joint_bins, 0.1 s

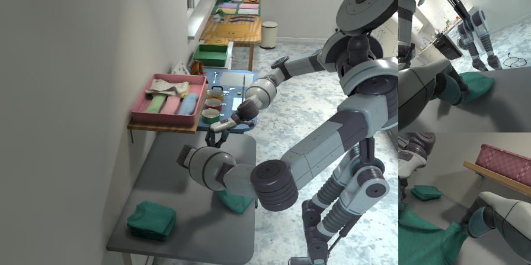R joints 58 51 -76 122 6 -50 77, 601 -55 898, 25 27 -93, 92 24 31, 0, tips 18 50 153, 30 60 154, 4 60 154. L joints 83 47 -94 91 119 -77 -109, 550 173 862, -4 -12 -99, 80 59 -11, 0, tips 19 -51 153, 30 -58 153, 3 -64 156. Torso joints 537. Base. Camera 456 1285 1892, 13 -82 -56, -99 -15 -1

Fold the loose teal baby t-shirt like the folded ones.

127 126 128 123 126 132 128 0 128 128 128 128 128 128 128 128 128 126 127 129 124 129 129 127 0 128 128 128 128 128 128 128 128 128 128 128 128 128
